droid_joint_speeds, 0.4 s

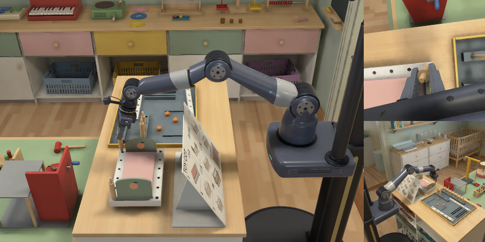R joints 2 70 31 4 59 -13, 790 -5 138, 33 5 -94, 17 -99 0, 19. Torso joints 589. Base. Camera 509 1391 1196, 1 -81 -58, -100 0 -2

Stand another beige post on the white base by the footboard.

[0.00, -0.01, 0.05, 0.00, -0.04, -0.01, 1.00, 0.000, 0.000, 0.000, 0.000]
